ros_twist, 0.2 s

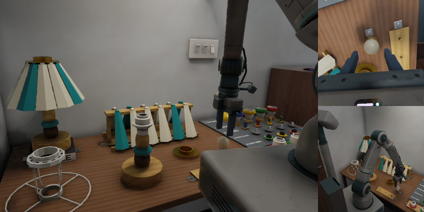R 461 1 879, 1 -1 -100, -100 -7 -1, 58. Base. Camera -206 389 1157, 94 -21 -26, -21 -98 2

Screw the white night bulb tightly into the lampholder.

twist: {linear: {x: -0.002, y: -0.002, z: -0.061}, angular: {x: 0.00, y: 0.00, z: 0.00}}
gripper: {position: 0.058}
cmd_vel: {linear: {x: 0.000, y: 0.000}, angular: {z: 0.00}}
